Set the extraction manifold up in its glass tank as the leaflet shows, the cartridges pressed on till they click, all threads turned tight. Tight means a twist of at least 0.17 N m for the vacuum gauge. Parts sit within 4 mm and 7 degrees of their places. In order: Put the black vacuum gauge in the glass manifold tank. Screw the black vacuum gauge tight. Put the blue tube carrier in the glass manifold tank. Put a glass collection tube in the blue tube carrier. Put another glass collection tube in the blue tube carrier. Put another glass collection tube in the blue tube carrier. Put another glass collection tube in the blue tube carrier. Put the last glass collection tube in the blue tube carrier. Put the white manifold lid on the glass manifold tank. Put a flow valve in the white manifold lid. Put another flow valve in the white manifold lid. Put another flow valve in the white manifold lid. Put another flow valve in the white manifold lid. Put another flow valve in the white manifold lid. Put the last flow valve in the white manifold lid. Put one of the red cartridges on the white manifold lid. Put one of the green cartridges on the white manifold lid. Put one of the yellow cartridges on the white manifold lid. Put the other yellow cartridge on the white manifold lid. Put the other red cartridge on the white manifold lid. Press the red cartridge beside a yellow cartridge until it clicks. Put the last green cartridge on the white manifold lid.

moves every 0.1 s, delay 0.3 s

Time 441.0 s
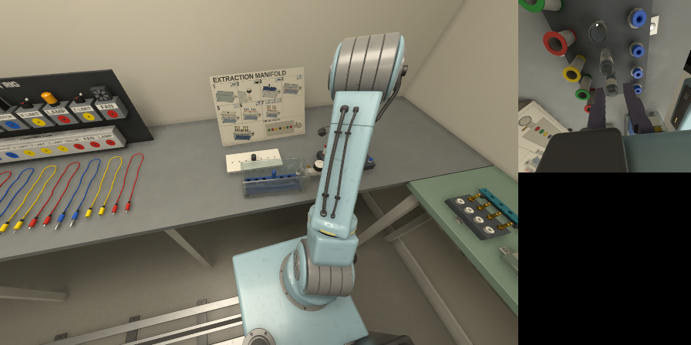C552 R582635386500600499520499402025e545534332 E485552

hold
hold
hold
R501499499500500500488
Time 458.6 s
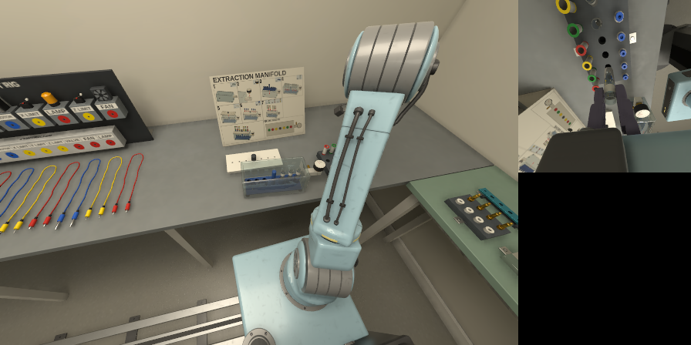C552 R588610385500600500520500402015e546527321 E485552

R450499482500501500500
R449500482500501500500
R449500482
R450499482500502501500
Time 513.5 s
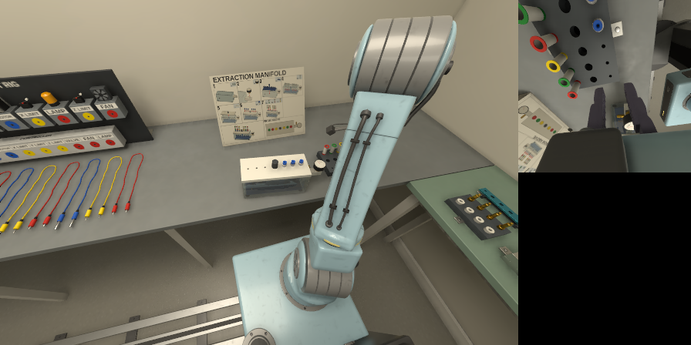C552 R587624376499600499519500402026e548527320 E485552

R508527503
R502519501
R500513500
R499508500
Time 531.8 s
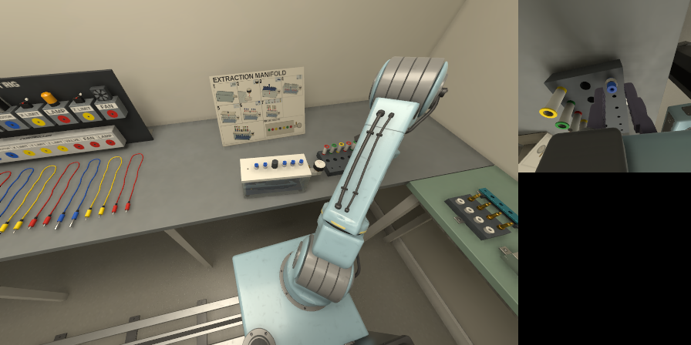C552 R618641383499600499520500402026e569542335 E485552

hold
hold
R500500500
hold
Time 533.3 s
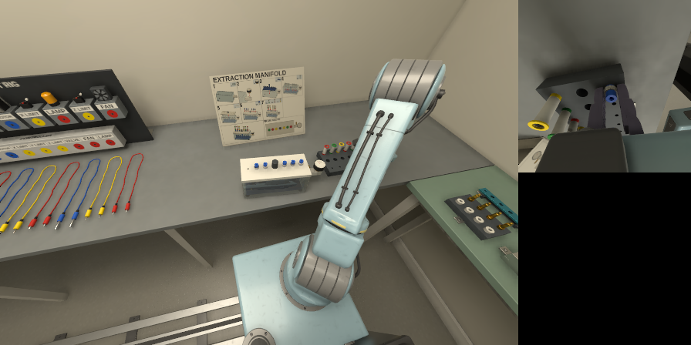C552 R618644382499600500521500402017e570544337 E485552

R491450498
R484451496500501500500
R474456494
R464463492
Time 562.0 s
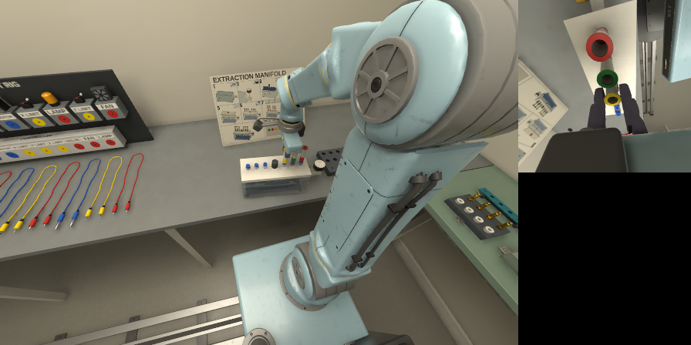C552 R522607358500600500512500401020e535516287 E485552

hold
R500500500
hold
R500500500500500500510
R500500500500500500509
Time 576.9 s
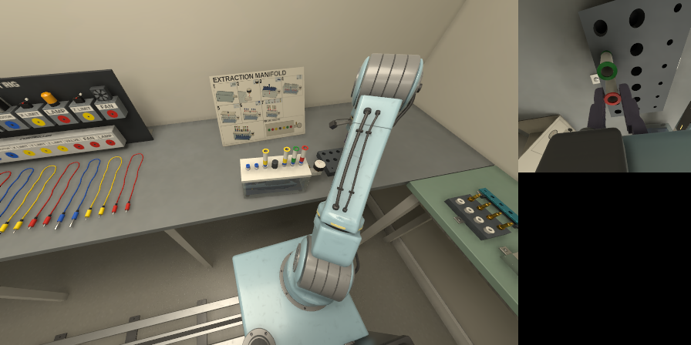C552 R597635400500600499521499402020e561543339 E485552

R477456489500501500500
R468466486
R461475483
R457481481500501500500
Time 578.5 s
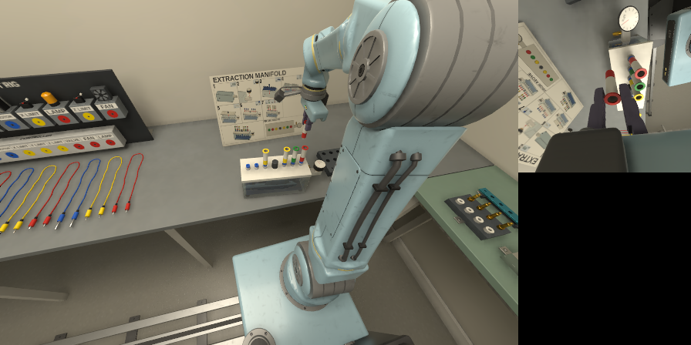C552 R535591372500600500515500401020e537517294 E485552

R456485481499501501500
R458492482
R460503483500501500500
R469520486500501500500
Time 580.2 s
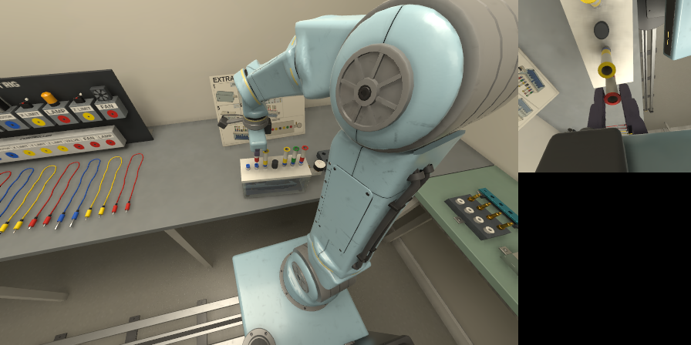C552 R498602355500600499512499401020e531517288 E485552

R500508500
R500511500
R500514500
R500515500
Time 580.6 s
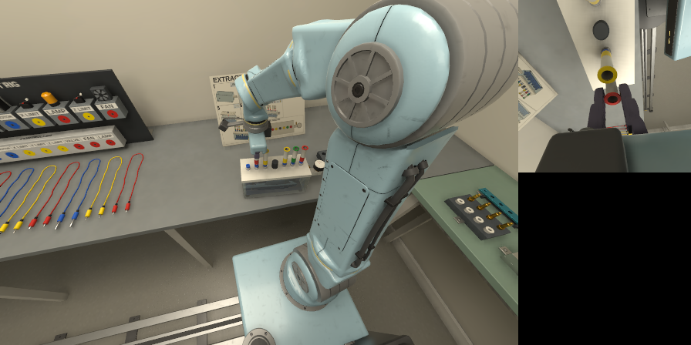C552 R498605355499600499512499401020e531517290 E485552

R500516500
hold
R501511500
R501506500
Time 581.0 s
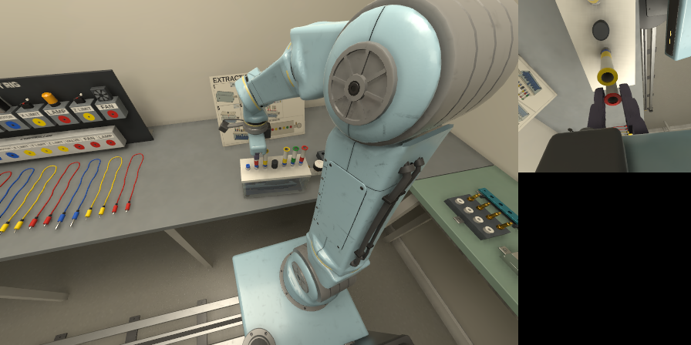C552 R497606355499600498512499401020e530517291 E485552

R501501500
R500500500
hold
hold
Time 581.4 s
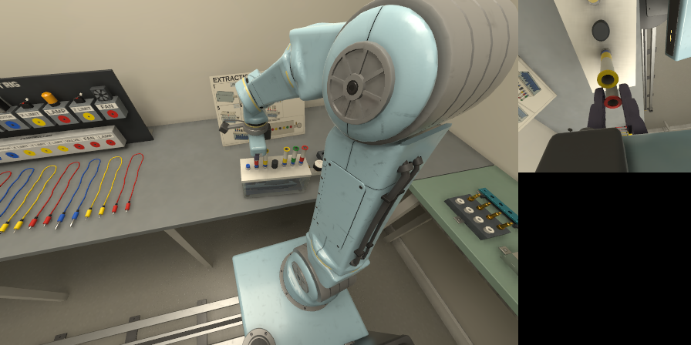C552 R497607355499600498512498401020e530517291 E485552

R501500500500500500514
hold
R500500500
hold
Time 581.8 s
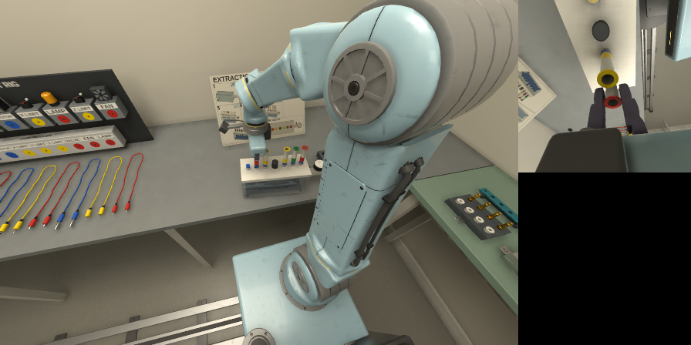C552 R497607355499600498512499401020e530517290 E485552

R499501502
R500501505501500499500
R500505506
R500512503
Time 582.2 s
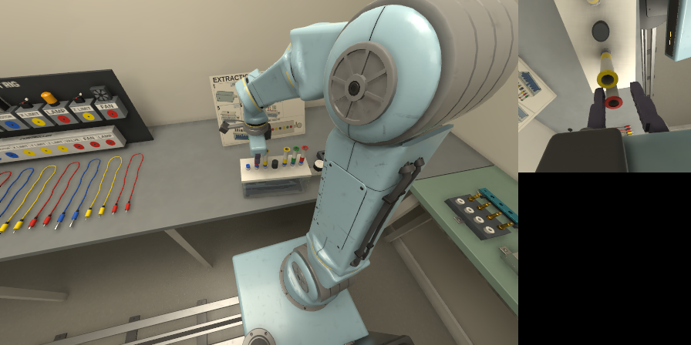C552 R498607355499600498512499401034e530517290 E485552

R500516501
R500514500
R500512500
R500512500
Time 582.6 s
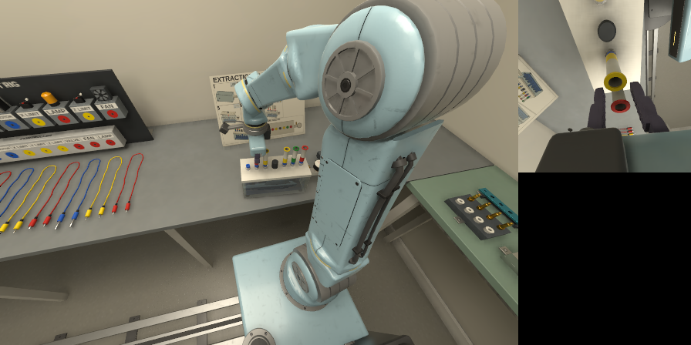C552 R497609357500600499512499401034e529517293 E485552

R500512500
R500511500
R500510500
R500513500
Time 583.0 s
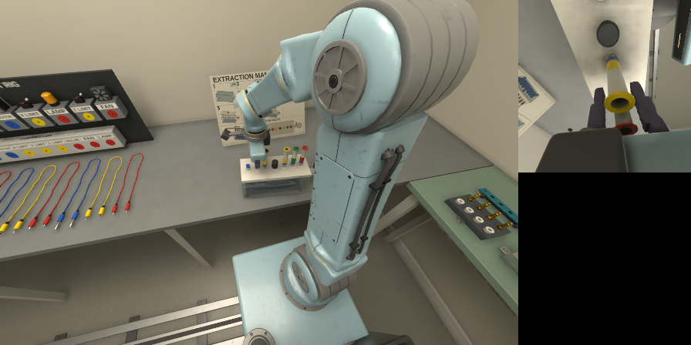C552 R497615357500600499512499401034e528518296 E485552

R500517500
R500520499
R501518499
R501518500
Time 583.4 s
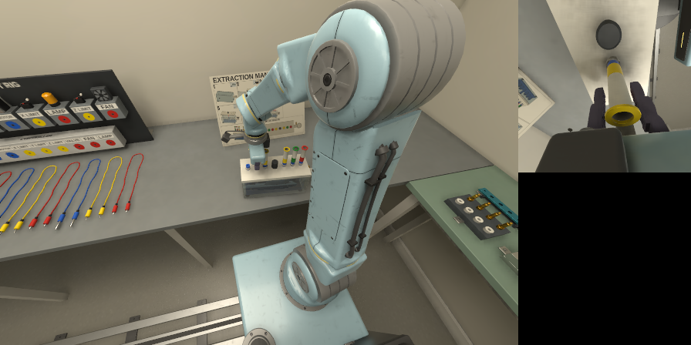C552 R497618357500600499512499401034e527519298 E485552

R501513500
R501504500
R500499500
R500499500
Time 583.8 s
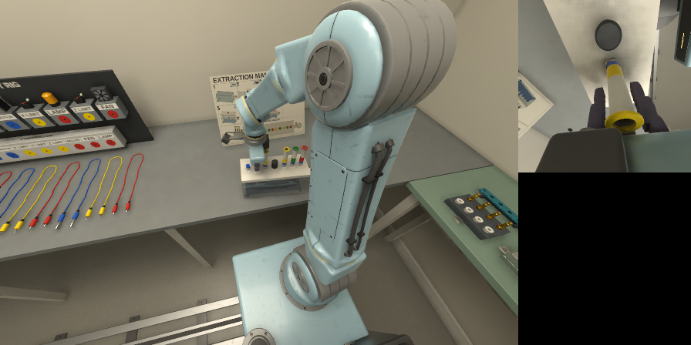C552 R497619358501600499512499401034e527519299 E485552

R500499500
hold
R500499500
hold
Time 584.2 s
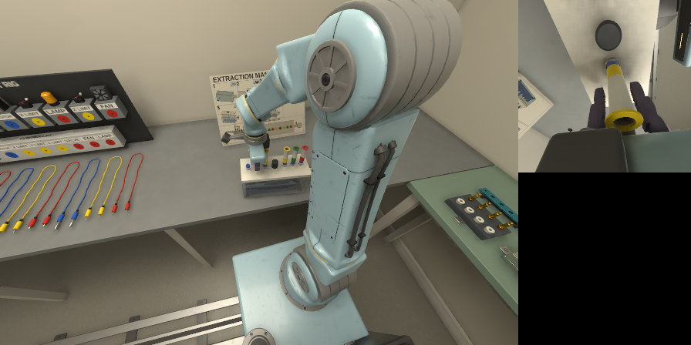C552 R497618357501600499512499401034e527519297 E485552

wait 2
R500499500
R500490500
R500478500
R500465500
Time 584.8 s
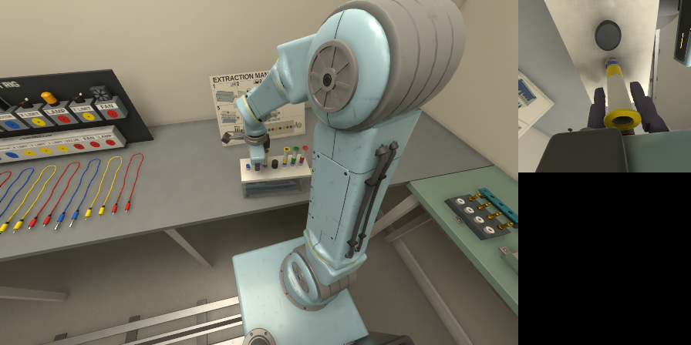C552 R497618357500600499512499401034e527519297 E485552

R501455501
R505451502
R510453504
R521465509
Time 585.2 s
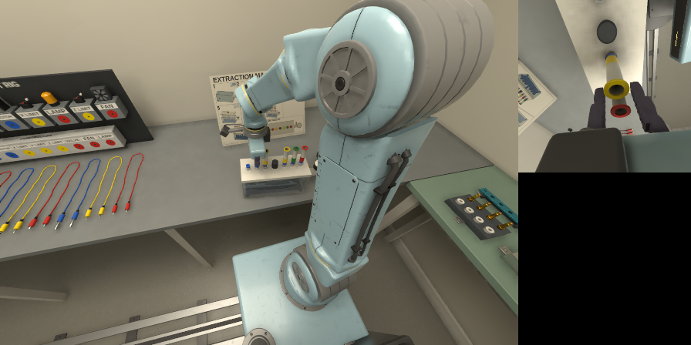C552 R497609357500600499512499401034e529517292 E485552

R532481513500499500495
R541499517
R544511518500499500500
R547517520
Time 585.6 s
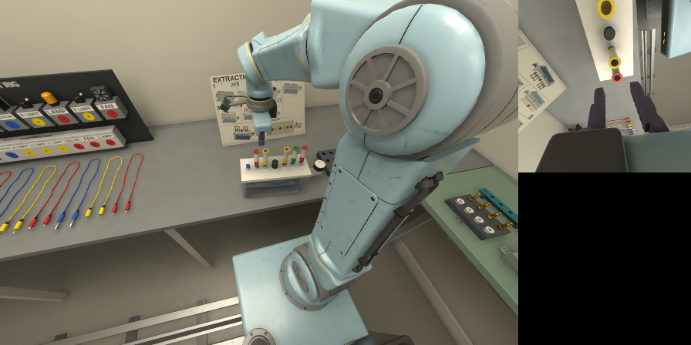C552 R502589359500600499512499401034e533516286 E485552

R547518520500499500500
R545518519
R546518519500499499500
R546518519
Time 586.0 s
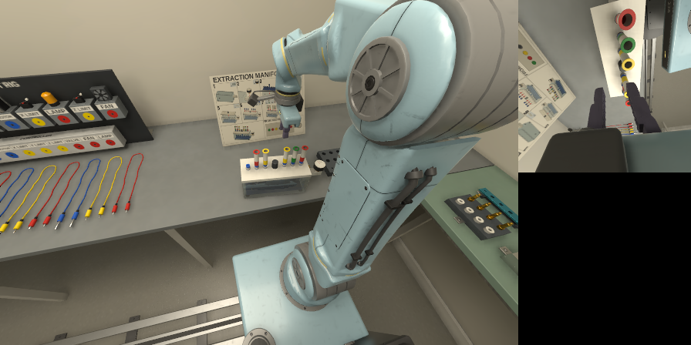C552 R522592367500600499514499401029e535517289 E485552

R546517519500499500500
R546517519500499500500
R547518520501499500500e515510528
R545517519501499500500e517511528
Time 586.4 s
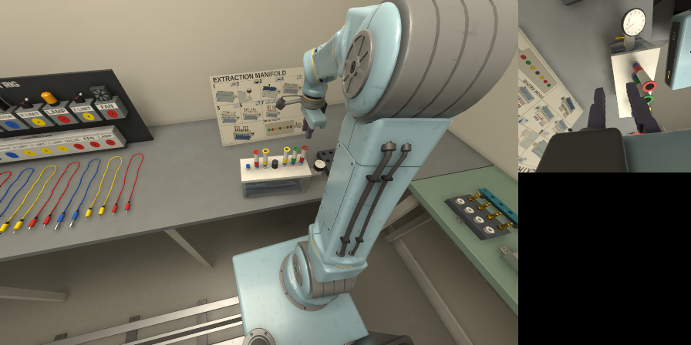C552 R542600376500600499515499401029e537519299 E485552

R545517519500499500500e517512528
R545517519
R547518519500499499500
R546518519
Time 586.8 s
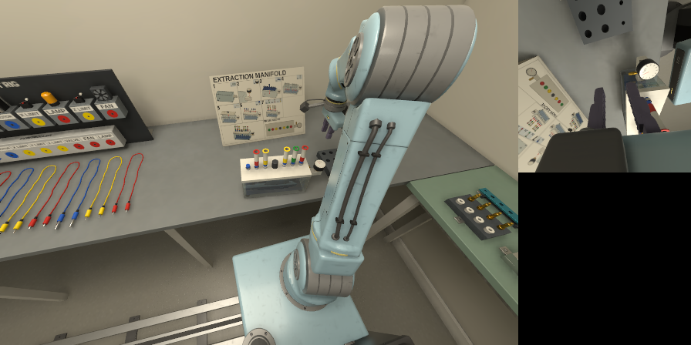C552 R562608384499600500517500401029e543523312 E485552

R544519519501499500500
R545522519
R544525518500499500500
R536528516
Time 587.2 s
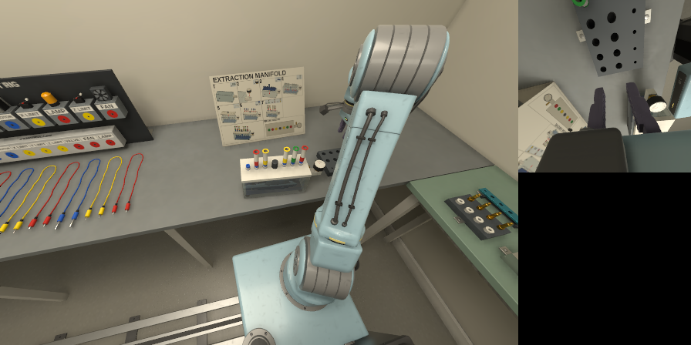C552 R582615392500600499519499402029e551530324 E485552

R529531513
R516528507
R506524502
R500517501
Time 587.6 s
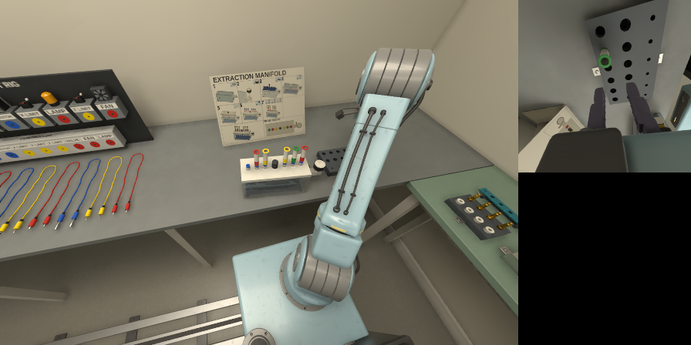C552 R601627400499600499520499402029e562541336 E485552

R499511500
hold
R500501500
hold
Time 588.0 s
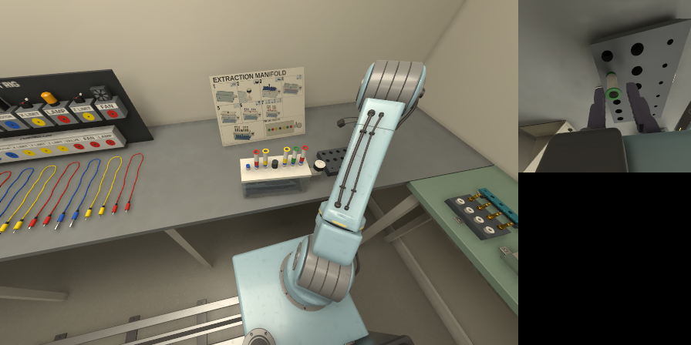C552 R605637402499600499520500402029e566546341 E485552

hold
R500500499500499500500
R500500498500499500471
hold
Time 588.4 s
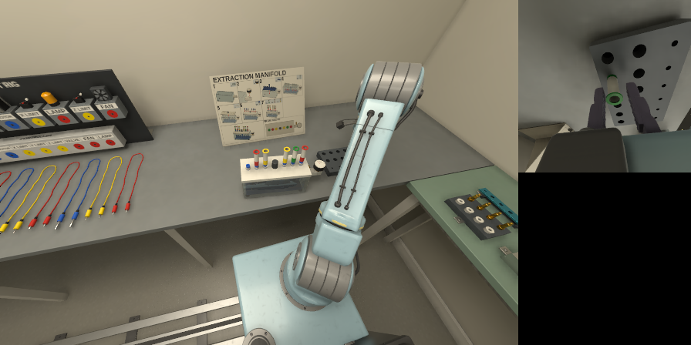C552 R605638402500600499520500402029e566547342 E485552

hold
hold
hold
hold
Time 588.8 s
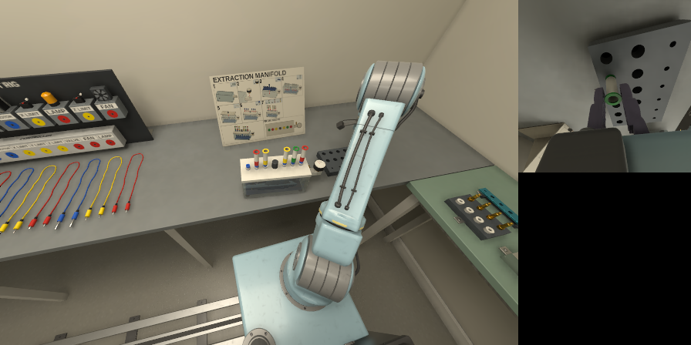C552 R605638402500600499521500402021e566547341 E485552

R500498500
R500489500
R499478500
R497465499
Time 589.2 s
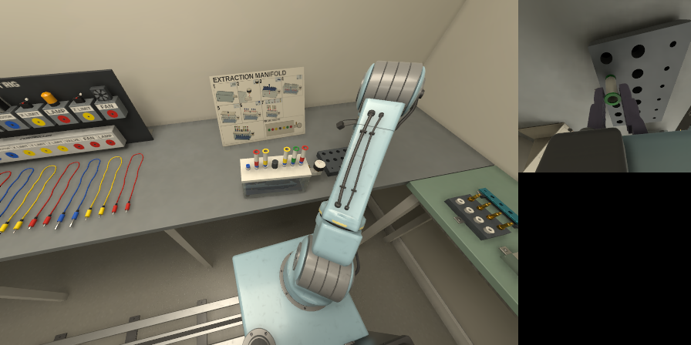C552 R605638402499600499521499402020e566547341 E485552

R494456497
R485453493
R475458489500501500500
R464467485
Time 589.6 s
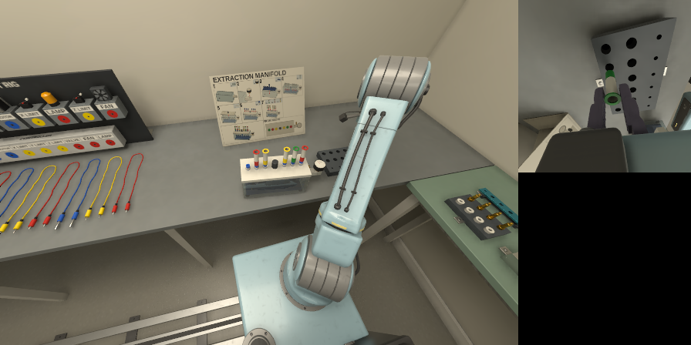C552 R604627401500600500521500402020e564543338 E485552

R457475483500501500500
R455482482
R453485481499501500500
R452485480
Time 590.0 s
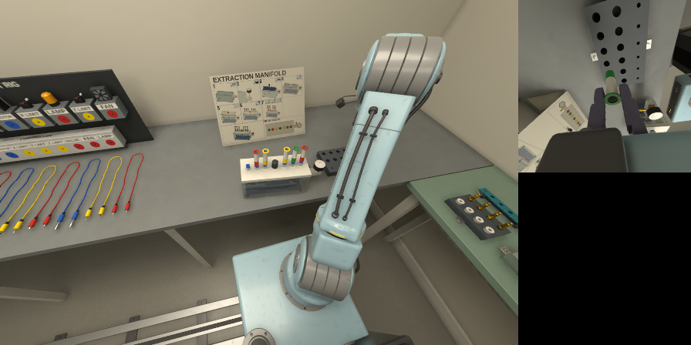C552 R592610396500600500520500402020e556533329 E485552

R453486480500501500500
R454486481
R453485481500501501500
R453485481499501501500
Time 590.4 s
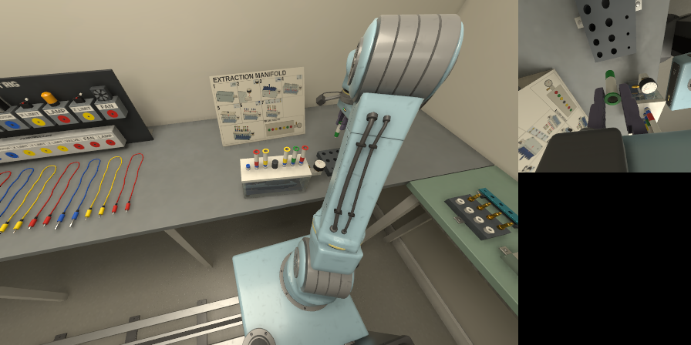C552 R571603388500600500518500402020e546525316 E485552

R453485481499501500500
R454485482500501500500
R452485481500501500500
R453485481500501500500
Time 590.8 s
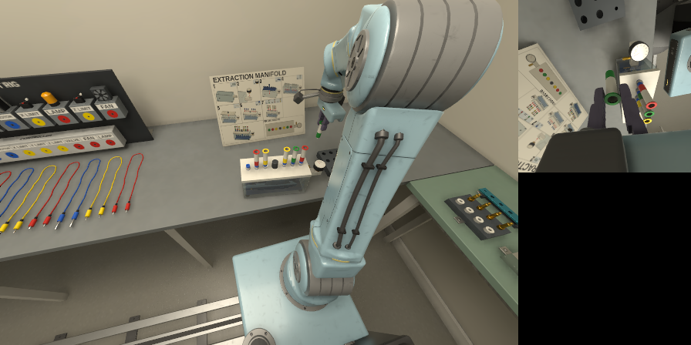C552 R551596379500600500517500401020e539520303 E485552

R452485480
R455485481500501500500
R455486482
R452485481500501501500
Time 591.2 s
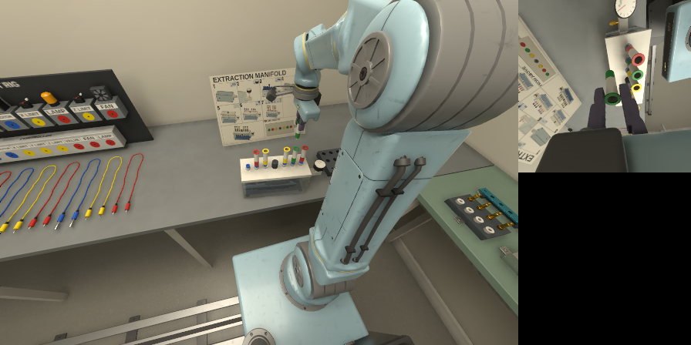C552 R529589370500600500515500401020e536517292 E485552

R453486481
R454493482500501500500
R459504484
R467521487
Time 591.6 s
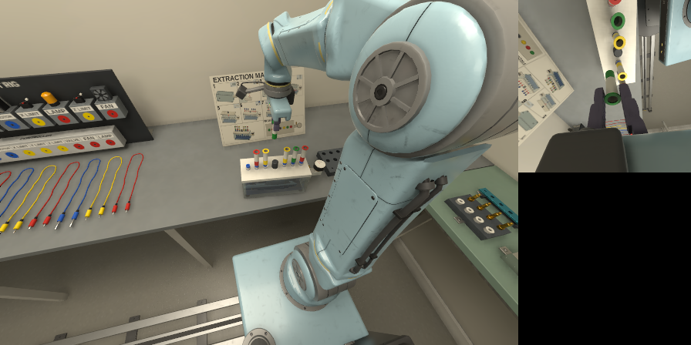C552 R509583362500600500513500401020e534516285 E485552

R477535490500501501500
R488538496
R495534498
R498525499
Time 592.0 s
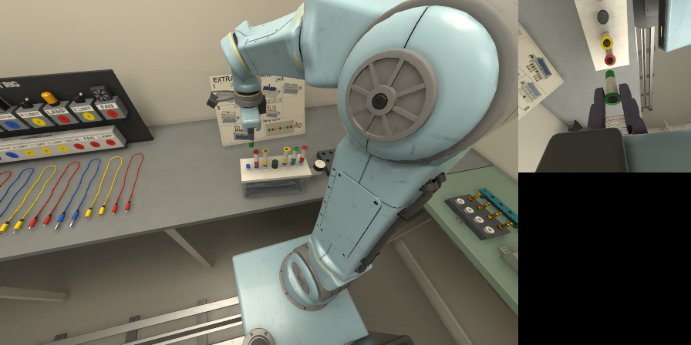C552 R493588355501600500512500401020e532516285 E485552

R499515500
R500506500
R501502500
hold
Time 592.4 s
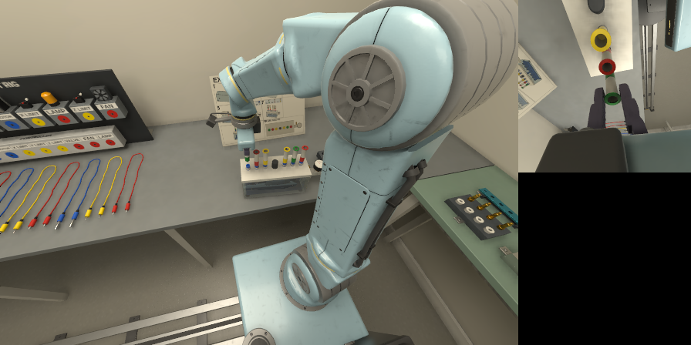C552 R490601354500600500512500401020e530517289 E485552

hold
R500503500499500500500
R500506500498500500500
R500507500
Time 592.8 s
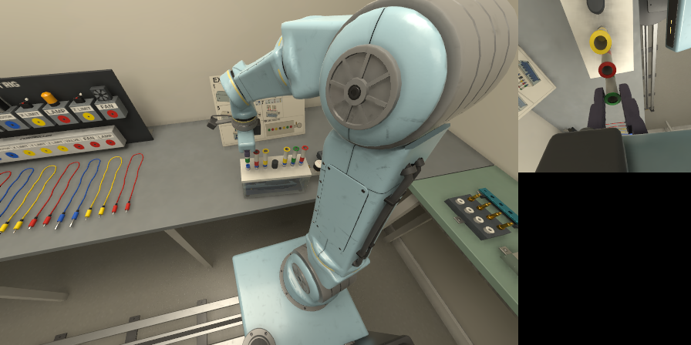C552 R490602354500600500512500401020e529517290 E485552

R500506500
R500506500
R500508500
R500510500
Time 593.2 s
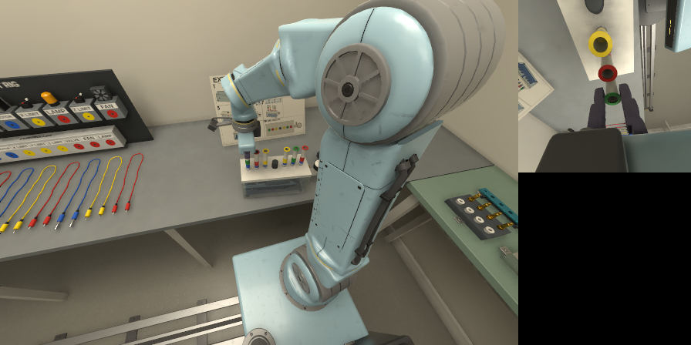C552 R490604354500600498512498401020e529517291 E485552

R500512500
R500512500
R500511500
hold
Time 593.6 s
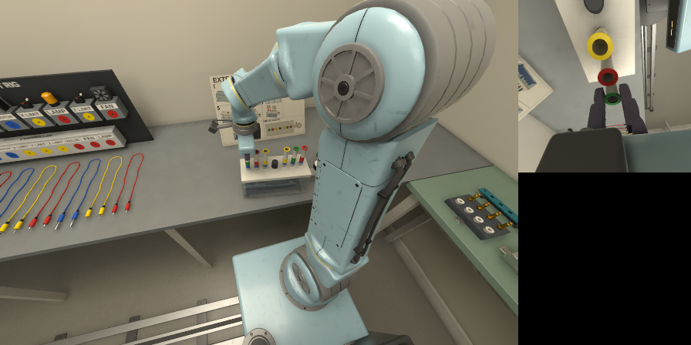C552 R490606354500600498512498401020e528517292 E485552

hold
R501506500
R501501500
R501500500
hold
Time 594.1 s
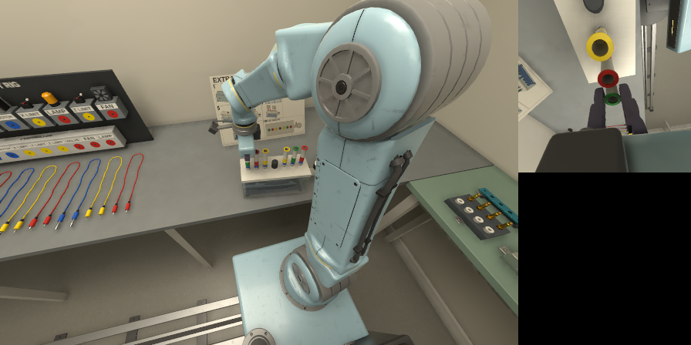C552 R490607354500600498512498401020e528518293 E485552

hold
R500500500500500500510
R500500500500500500509
hold
hold
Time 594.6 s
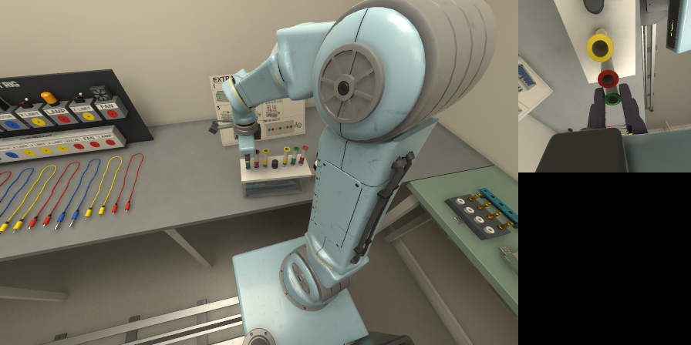C552 R490606354500600498512498401020e528517292 E485552

R500494500
R500484501
R501471499500500500540
R502458496500500500540
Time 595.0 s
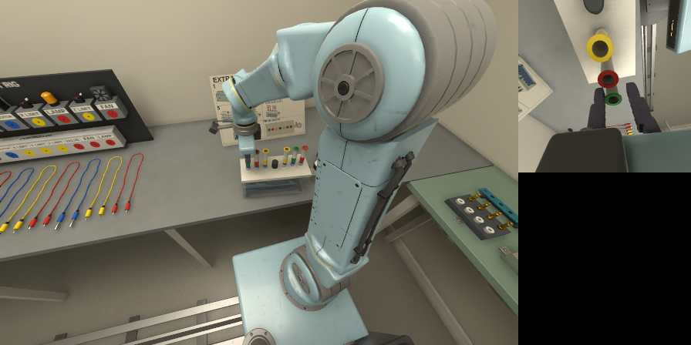C552 R490606354500600498512498401029e528517292 E485552

R504452493500500500540
R505451492500500500535
R504462492
R503475494
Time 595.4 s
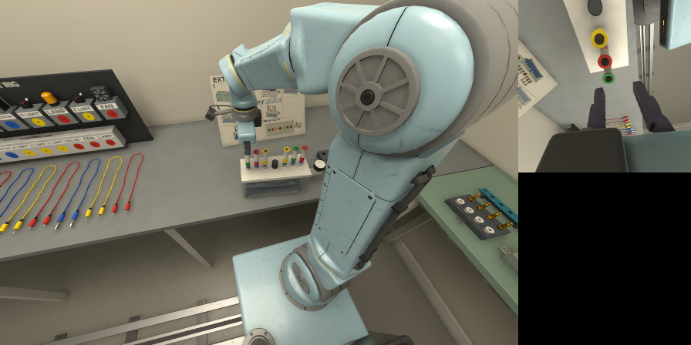C552 R491591353499600498512498401044e531516287 E485552

R502488496
R501496499
hold
hold
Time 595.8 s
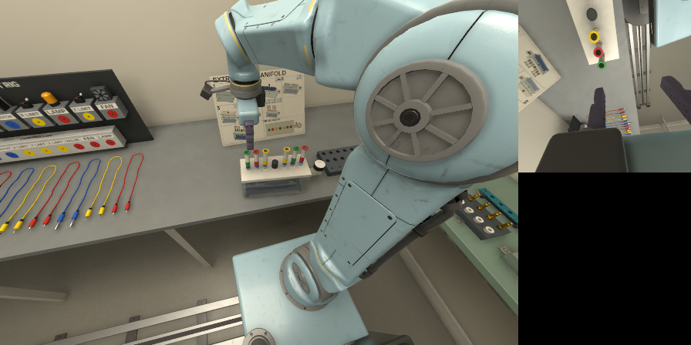C552 R493577350499600498512498401072e534516280 E485552

R500500500
hold
hold
hold
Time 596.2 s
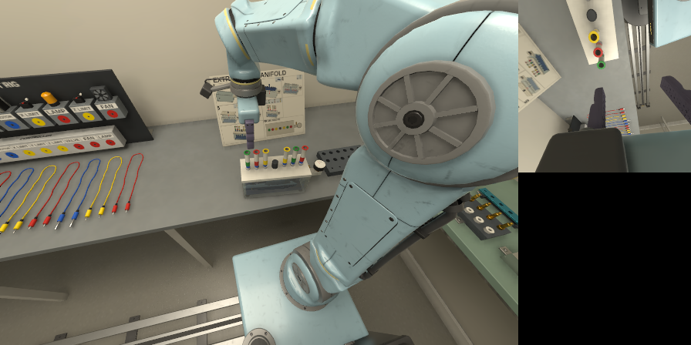C552 R493576350499600498512498401072e534516280 E485552

hold
hold
hold
hold
